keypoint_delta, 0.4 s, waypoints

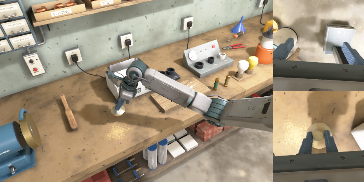R -126 611 628, -47 88 0, -1 0 100, 26. L -173 396 -250, 0 100 0, 29 0 96, 110. Camera 703, -4 64 76, 100 6 0

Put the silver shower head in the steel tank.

R532385586497499543504499492 L501500500500499499500500499
